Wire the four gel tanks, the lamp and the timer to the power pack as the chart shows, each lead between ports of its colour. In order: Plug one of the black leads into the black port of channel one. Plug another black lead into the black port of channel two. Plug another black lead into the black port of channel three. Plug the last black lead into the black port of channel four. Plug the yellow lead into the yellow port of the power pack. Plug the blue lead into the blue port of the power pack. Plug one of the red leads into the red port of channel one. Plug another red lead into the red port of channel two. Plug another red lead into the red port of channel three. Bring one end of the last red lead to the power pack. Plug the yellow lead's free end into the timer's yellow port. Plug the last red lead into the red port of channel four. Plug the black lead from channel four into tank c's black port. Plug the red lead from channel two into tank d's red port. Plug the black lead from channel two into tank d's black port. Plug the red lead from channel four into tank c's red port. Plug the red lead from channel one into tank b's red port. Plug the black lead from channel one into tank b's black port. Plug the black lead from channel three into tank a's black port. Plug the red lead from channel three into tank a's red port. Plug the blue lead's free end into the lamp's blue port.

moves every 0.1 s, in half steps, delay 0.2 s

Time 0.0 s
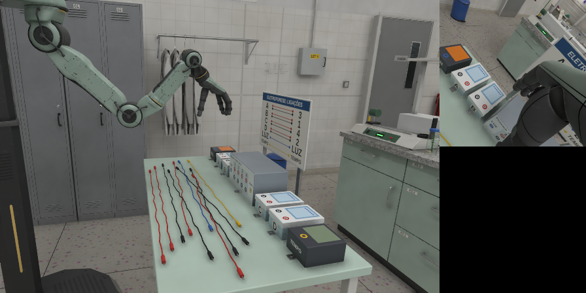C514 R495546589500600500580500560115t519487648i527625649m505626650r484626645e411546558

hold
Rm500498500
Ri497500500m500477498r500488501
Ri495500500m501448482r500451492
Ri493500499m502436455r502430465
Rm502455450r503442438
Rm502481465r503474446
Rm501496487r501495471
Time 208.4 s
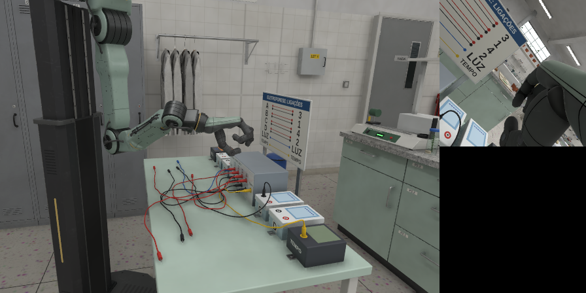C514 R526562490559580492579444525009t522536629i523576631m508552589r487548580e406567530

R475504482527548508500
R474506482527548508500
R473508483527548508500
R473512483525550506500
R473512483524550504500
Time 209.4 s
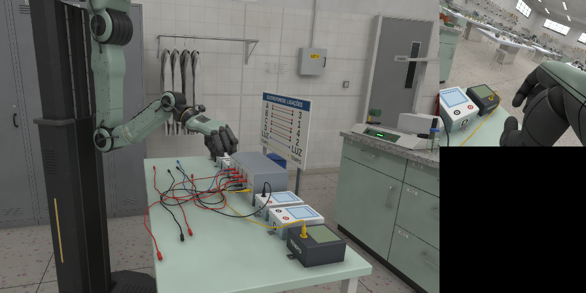C514 R509567480541591492556468423009t522536629i523576631m508552589r487548580e396567535

R469528493518552500500
R468532495517552498500
R470534497515554497500
R469538501515554497500
R469540501515554497500
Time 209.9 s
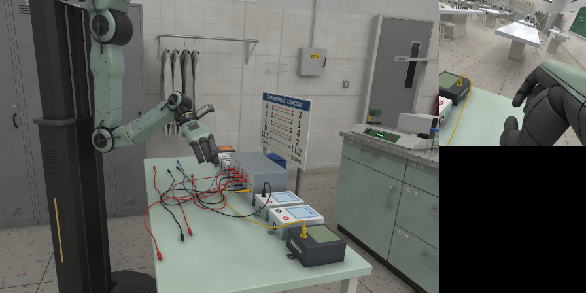C514 R500574478540591488510483402009t522536629i523576631m508552589r487548580e396567533

R469548503513554497500
R468552505511554498500
R468558507511556498500
R467566509511556498500
R467576509508556500500
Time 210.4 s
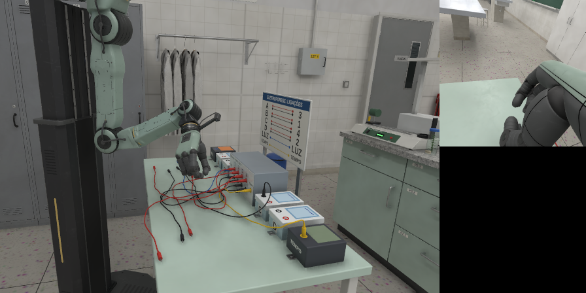C514 R491586478536591478458495409009t522536629i523576631m508552589r487548580e400567531

R469584511508554500500
R469592511508552500500
R469592509506548501500
R473582510505540503500
R479566510505530503500
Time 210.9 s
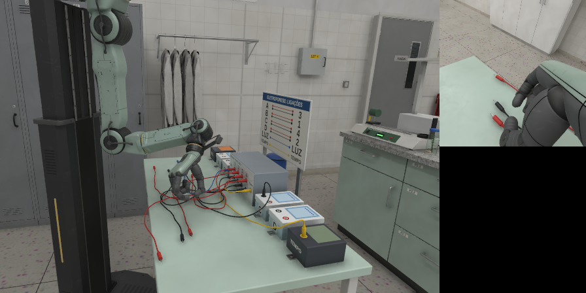C514 R481609480525591468418502443009t522536629i523576631m508552589r487548580e406567530

R489536504504516501500
R496510501
hold
hold
R509508488501506502500
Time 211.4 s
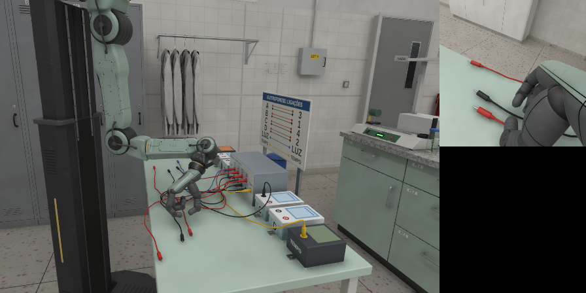C514 R477621481517592466409502459009t522536629i523576631m508552589r487548580e409567530

R516518475501510502500
R520524468501512502500
R518526465501514502500
R515524471501512502500
R509522478501508502500
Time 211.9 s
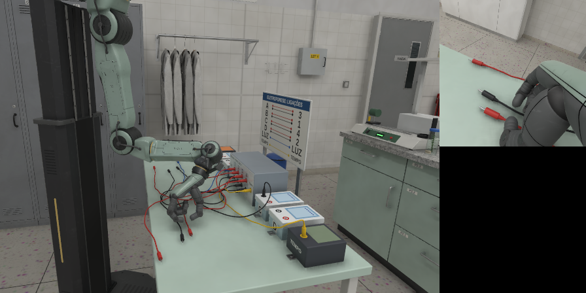C514 R480625475513593466406501466009t522536629i523576631m508552589r487548580e418566528

R505518487
R501516494
hold
R500502500
hold
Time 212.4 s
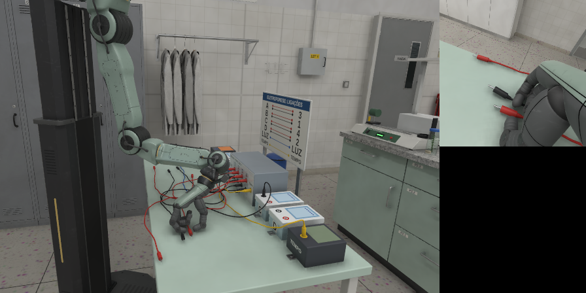C514 R482630471510594466404500471009t522536629i523576631m508552589r487548580e423566526

hold
Rt500503500i500497500
Rt500504500i501495500
hold
Ri501495500
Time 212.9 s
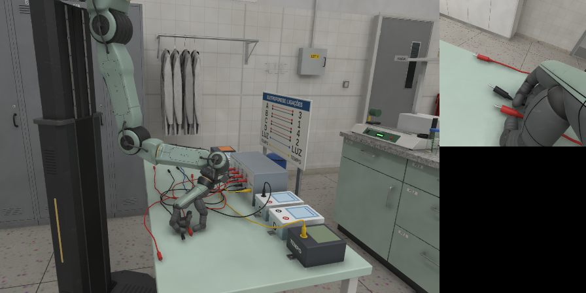C514 R482630471510594466404500471007t522538629i524575631m508552589r487548580e423566526

Rt500501500i500495500
Rt500502500i500495500
Rt500503500i500495500
Rt500499500i500499500
Rt500502499i500497499m500500499r500500499
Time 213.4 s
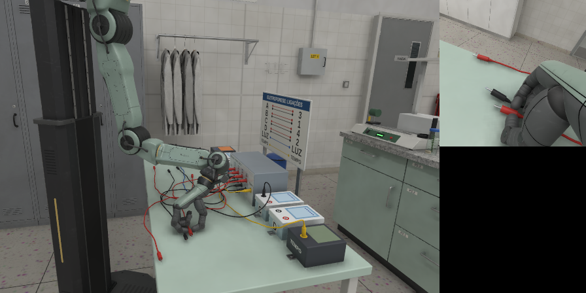C514 R482630471510594466404500471000t522541629i524568631m508552589r487548580e423566526

Rt500504498i501496498m500500496r500500496
hold
Rm500500496r500500496
Rm500500496r500500497
Rm500500496r500500497
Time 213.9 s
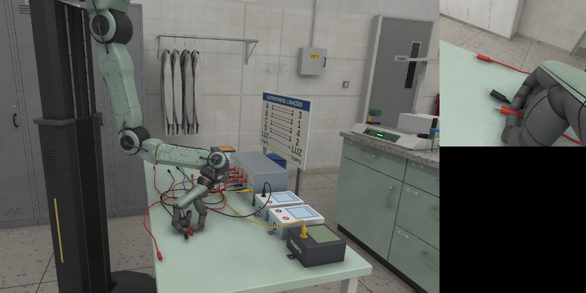C514 R482630471510594466404500471000t522542628i525567630m508553585r487548576e423566526

Rm500500496r500501497
R500492498t501507497i501493497
R502474499t502513494i502488493m500501498r500501498
R505452497498494500500t502515493i503486492m500501498r500501498
R512434494496486501500m500501498r500501498
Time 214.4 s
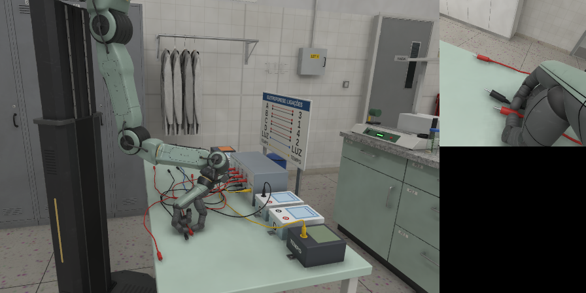C514 R482629471510594466404500471000t522542628i525567630m508553580r487549572e423566526

R521420490495476503500m500500498r500501498
R530410486492464506500t502516492i503485491m500500498r500501498
R537412484491456510500
R537422482491452512500r500501499
R537434482491452514500
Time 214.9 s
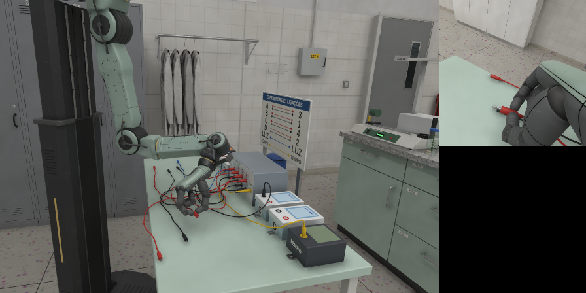C514 R488608468515592465414495450000t522543628i525567631m508554577r486551568e421566527

R537446484491452514500
R536456486489450514500
R536464486489450514500
R536470486491452514500
R534476487491452514500
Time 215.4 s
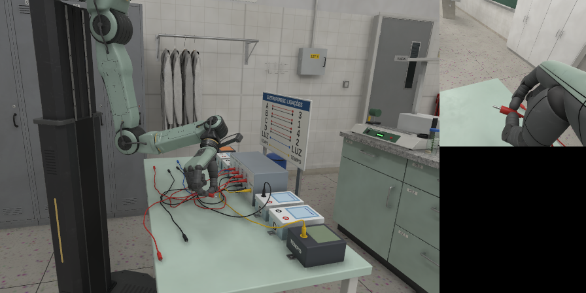C514 R497593464518592466443481420000t522543629i526567631m508554576r486552568e419566528

R533482489488452516500
R535484490488454516500
R535488492488454516500
R533490491486452515500
R534492494486452515500
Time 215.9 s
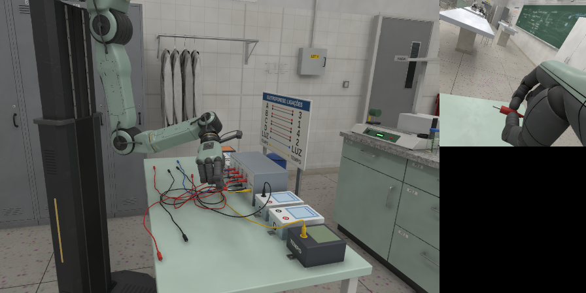C514 R507586460519592466487468406000t523543629i526567631m508554576r486552568e415567528

R534494494486454515500
R534496496484454515500
R535498498482454514500
R533498498482454514500
R533500499482454514500
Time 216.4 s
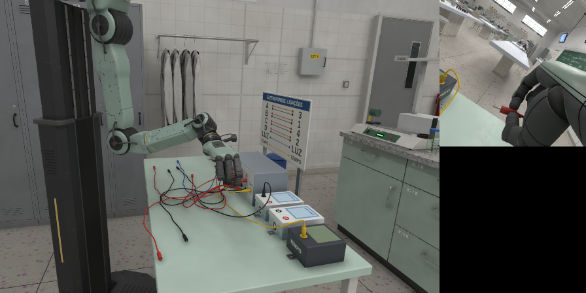C514 R517584458520591462534458416000t523543629i526567631m508554576r486552568e412567529

R534502502480454514500
R534504502476456513500
R534506504474456513500
R536508506474458513500
R536508506475460511500
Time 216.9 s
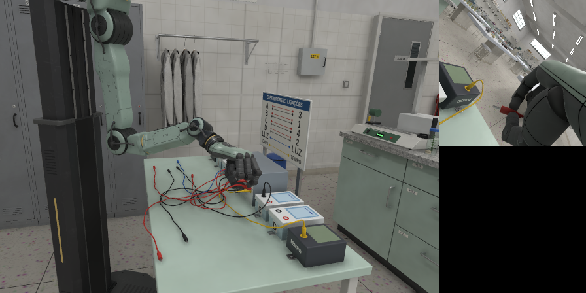C514 R528584458524585453574453452000t523543629i526567631m508554576r486552568e411567528

R533508508475462509500
R531512507475464509500
R531512509473466508500
R532510512472468506500
R532512512472470506500
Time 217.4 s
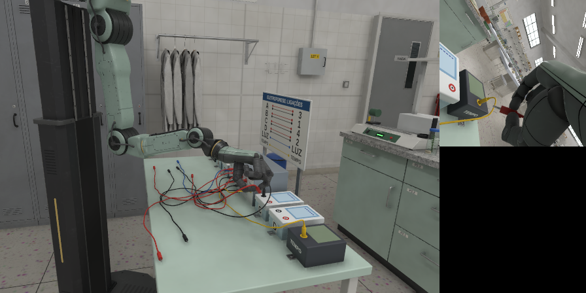C514 R537586459534575444589455494000t523543629i526567631m508554576r486552568e413567527

R532514512472470508500
R532514514472470506500t503516491
R532514514472472506500
R532514514472474506500
R531514516472476504500
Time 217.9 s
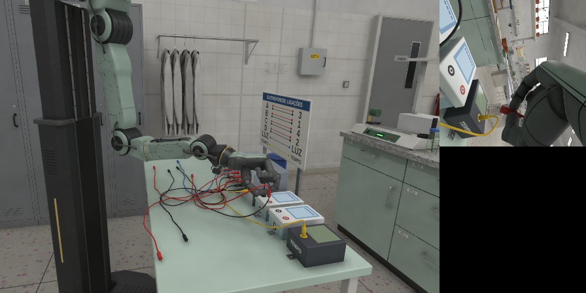C514 R547589462547561436588465531000t523543629i526567631m508554576r486552568e417566525

R529514515470476503500
R529514515470476503500
R530514513470476503500
R530516513470478503500
R530518513470478503500
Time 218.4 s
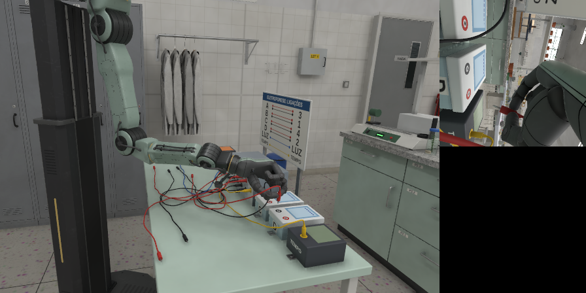C514 R556592466560544433579481558000t523543629i526566631m508554576r486552568e422566522

R522524511475482502500t501514492i501486492m500500499r500500499
R513528507484490500500t501513494i501488494
R505524503494494501500t501511494i500489494
Rt500508496i498492496
R500502500t501509495i500491495
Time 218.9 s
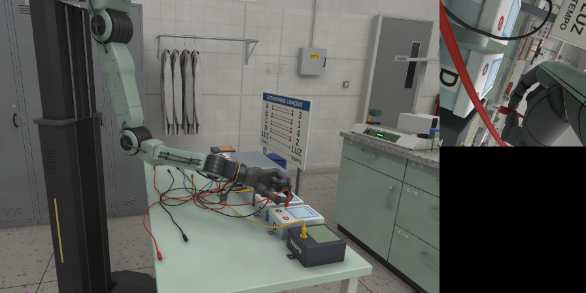C514 R562598469569530434570497572000t522543629i527566631m508554576r486552567e426565520

Rt501509496i500492496
hold
hold
R500510502498500500500
R500522502497500497500
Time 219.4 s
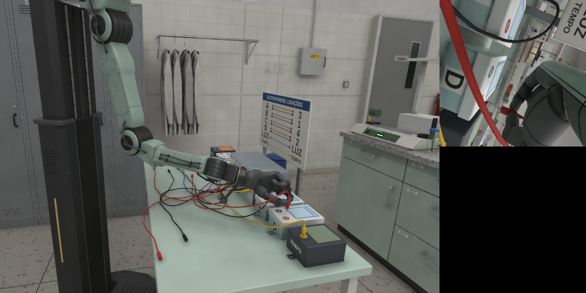C514 R562599469570531435569497572000t522543629i525566631m508554575r486552567e426565520

R500522502
R500516500
R500512500
R500510500
R500508500
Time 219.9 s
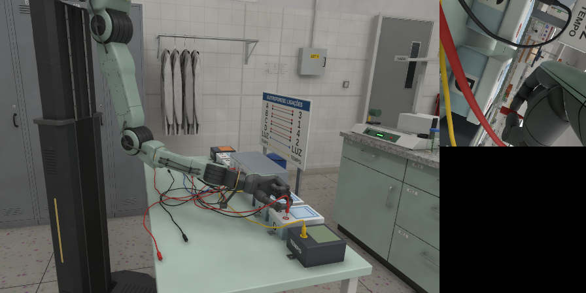C514 R562603469570529434569497572000t522543629i525566631m508554575r486552567e427564520

R500508500
R498510500
R498508500
R500506500i502491495
Rt501511495i502489494
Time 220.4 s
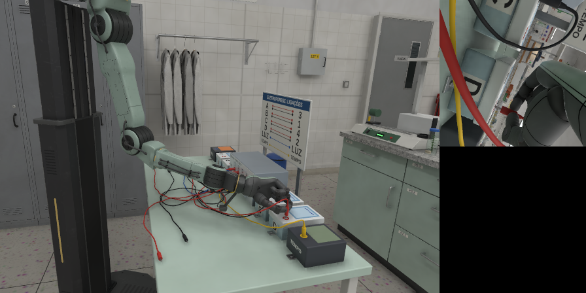C514 R562605469570529434569497572000t522543629i525567631m508554575r486552567e427564520

Rt502512494i503488493
Rt502514493i503486492
Rt503516491i503484490
R498510500t502517491i501483489
R496514499t503517491
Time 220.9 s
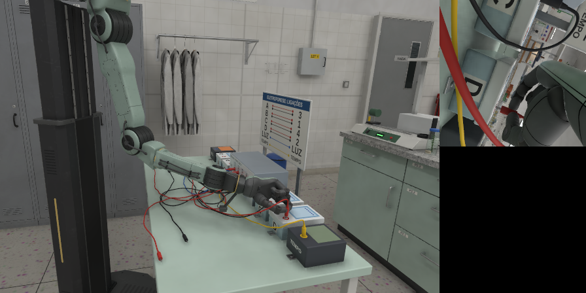C514 R562606469570529435569497572000t521543629i526566632m508554575r486552567e428564520

R496516499
R496518499
R496520499
R496524499
hold
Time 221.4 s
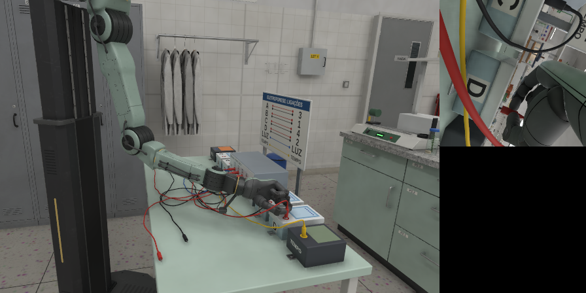C514 R562607469570528435569497572000t521544629i526567632m508554575r486552567e428564520

R499518498
R499516498
hold
hold
hold
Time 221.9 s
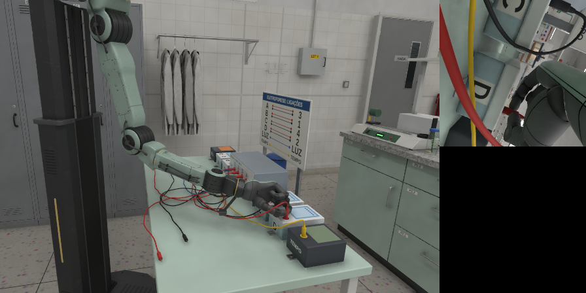C514 R562608469570528435569496572000t520544629i526567632m508554575r486552567e429564519

R498512500
R498506500
hold
hold
R498504500r500500501
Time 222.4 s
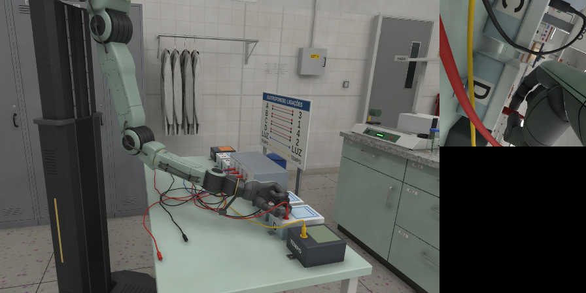C514 R562608469570529435569497572000t520544629i526567632m508554575r486552567e428564519

R498502500t504511494i501488492m500500503r500499503
Rt502501498i499500496m500499507r500497507
R496500501t502494500i498508499m500499512r500499508
R484492515t502492500i499510499m500499510r500499507
R471484528t501492501i499509501r500499506
R460470532504502499500t500497500i499503500m500500503
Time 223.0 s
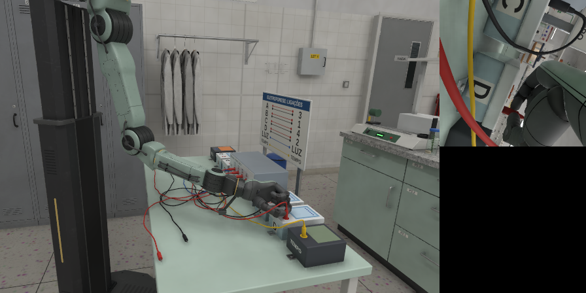C514 R561608470570529435569497572002t522541628i524571630m508552585r487550575e426565521

R453458524511508496500
R457458507519512496500t500501500i500499500
R465464490528516496500
R471470483530518495500
R471472483530520495500
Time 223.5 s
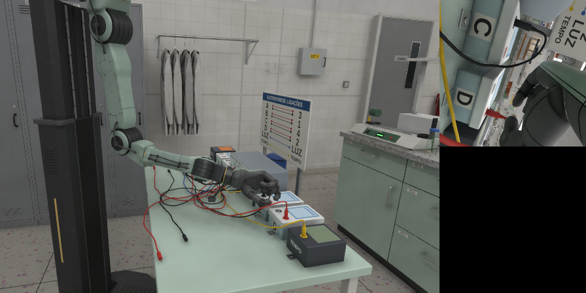C514 R550599475566535434573488567009t522536628i523577630m508552590r487548579e413567527

R469472483530520495500
R467474482532520495500
R469476483532522495500
R469480483530524495500
R469480483530524495500
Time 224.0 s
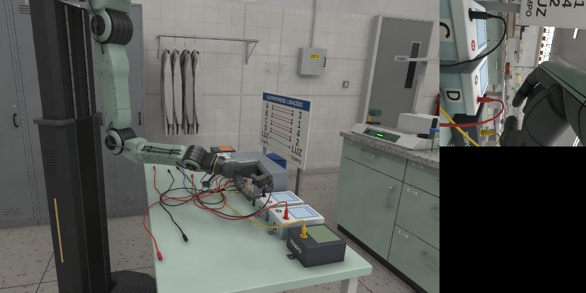C514 R541592470556553436583467545009t522537628i523577630m508552590r487548579e407567530

R469478483530524493500
R469480483530524493500
R469482484530526495500
R469482484528528494500
R468484486528530494500
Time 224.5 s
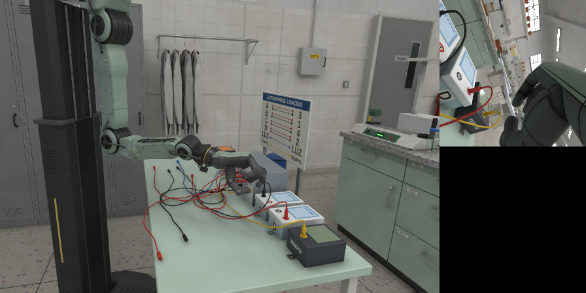C514 R531587465545568442587453513008t522537628i523577630m508552590r487548579e403567532

R470484489528530492500
R470484489528532492500
R468486488528534492500
R467486490527538490500
R467488492525540489500
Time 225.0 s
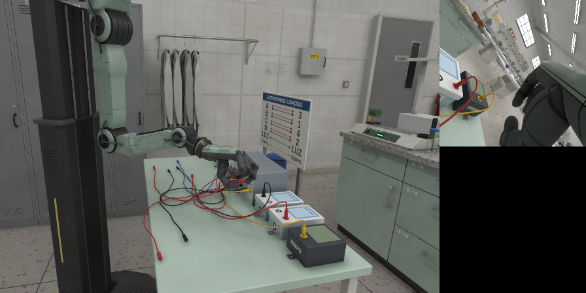C514 R522583462535580452582449474008t522537628i523577630m508552590r487548579e400567533

R466490494527542490500
R464492496527544488500
R464492498524546485500
R465496500522548485500
R465498502522550487500
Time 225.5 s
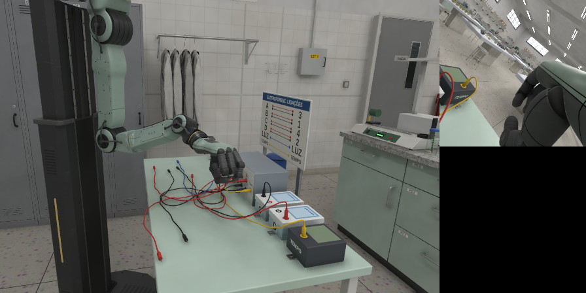C514 R512580460528588462557453433008t522537628i523577630m508552590r487548579e399567533

R464502504522550487500
R466504506520550484500
R465506508518550484500
R465510510516550485500
R465516510516550485500
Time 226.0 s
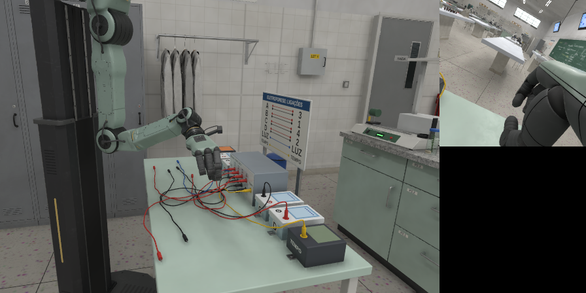C514 R501580461526591467510463408008t522537628i523577630m508552590r487548579e401567532

R466520513516550485500
R466528515515552487500
R466534515513552487500
R465542517513552487500
R465554519515552489500
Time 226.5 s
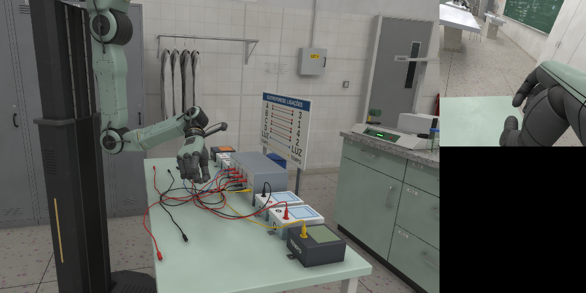C514 R491585464525591466459478412008t522537628i523577630m508552590r487548579e406567531

R464570520515552489500
R464584520512552491500
R467596519512548493500
R469598519512542494500
R472582516511532496500
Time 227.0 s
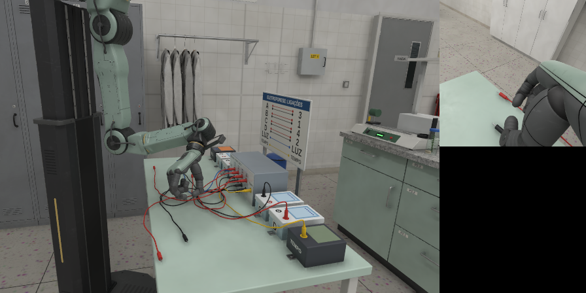C514 R480604469519592465419494442008t522537628i523577630m508552590r487548579e409567530

R479560511509522498500
R490530506504512501500
hold
R502500500502500500500
R500500500
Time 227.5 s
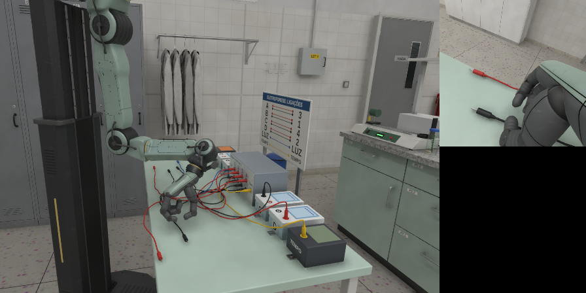C514 R475620472513593466408499462008t522537628i523577630m508552590r487548579e411567529

R501502496
R508510485
R512520474
R514526466500498500500
R514526464
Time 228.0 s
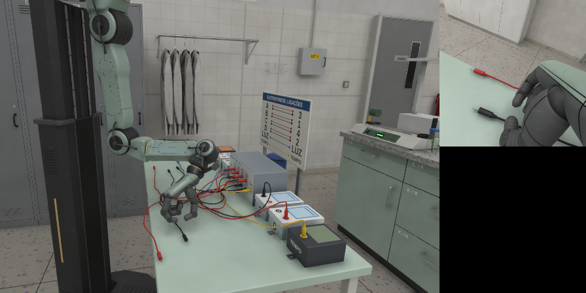C514 R476622470513593467408500461008t522537628i523577630m508552590r487548579e413567528

R511524472
R508524481
R505520489500500498500
R501514496
R500506500
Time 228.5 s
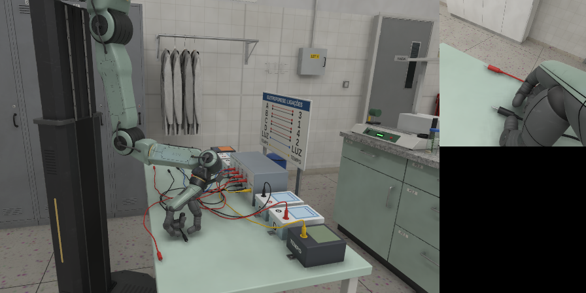C514 R479629462514593467408500461008t522537628i523577630m508552590r487548579e418566526

R500502500
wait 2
Rt500501500i500498500
Rt500503500i501495500
hold
Rt500503500i501495500
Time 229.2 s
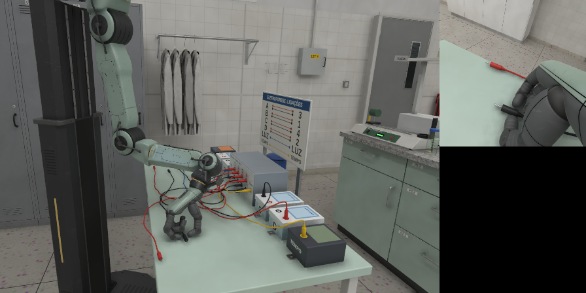C514 R479631462515593467408501461006t523538628i524575630m508552590r487548579e418566526

Ri500495500
hold
Rt499503500i500495500
Rt499499500i500500501
Rt500501500i500499499m500500499r500500499
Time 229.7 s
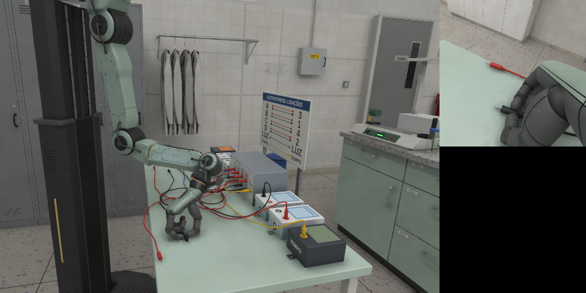C514 R479631462515593467408501461000t523541628i524568631m508552590r487548579e418566526

Rt500502499i500498498m500499496r500500496
hold
Rt500503499i500497499m500500496r500500496
Rm500500496r500500497
Rm500500496r500500497
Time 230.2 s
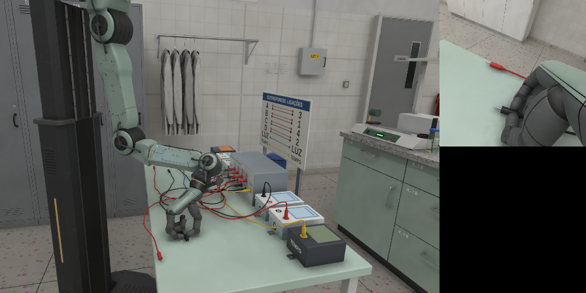C514 R479631462514593467408501461000t522541628i525567630m508551586r487548575e418566526

Rt500502500m500500496r500501497
R500496500t500503499m500501498
R500480500t501505498i501495498m500501498r500502498
R502458499500498502500t501507497i501494497m500501498r500501498
R509438496499490504500i501493497m500501497r500501498
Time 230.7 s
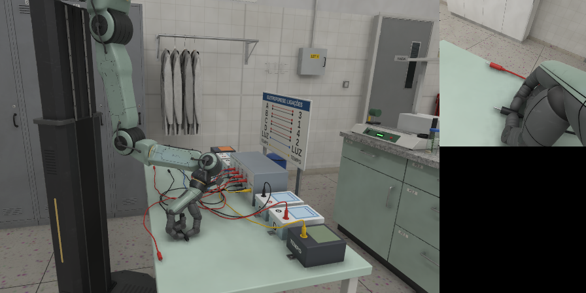C514 R479629462515593467408501461000t522541628i525567630m508552580r487550571e418566526

R518424494495480503500t501508497i502492496m500501497r500501498
R527414492492468506500t501510496i502491495r500501498
R533410489492458508500t501511495i502489494
R536418488491454510500t501513494i502488493m500500499
R537430490489452512500t502514493i503486492
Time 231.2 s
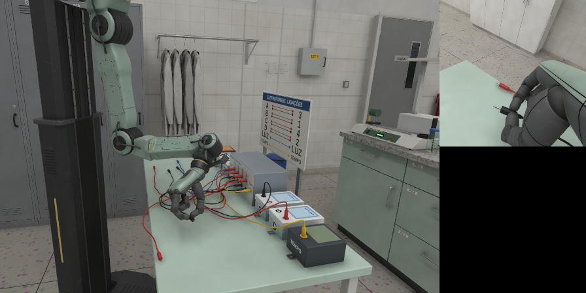C514 R485607460518593468420494440000t523542628i525566631m508554577r486551568e416567527

R537442492489450514500t502515493i503485491
R534452494489452514500
R536460494489452512500t502515492
R536468494489452512500
R534474496489452514500
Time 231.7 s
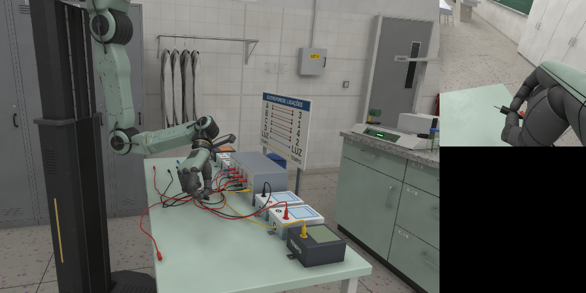C514 R495592458521593468457479412000t523543628i525566631m508554576r487551568e412567529

R533478498488452516500
R535482500489454514500
R535486500489454514500
R534488502487452513500
R534490502485454513500
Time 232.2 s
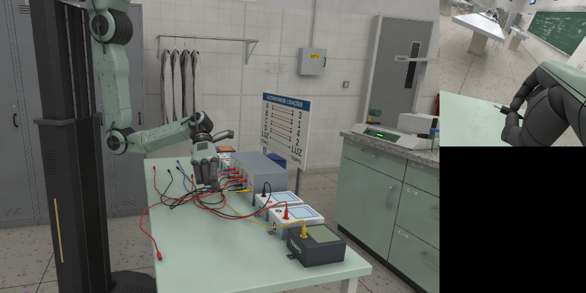C514 R505586457521593468503467406000t523543628i525566631m508554576r487551568e409567530

R534492504485454513500
R534494506484454515500
R536496506482454514500
R535498508481454512500
R535500510481454512500
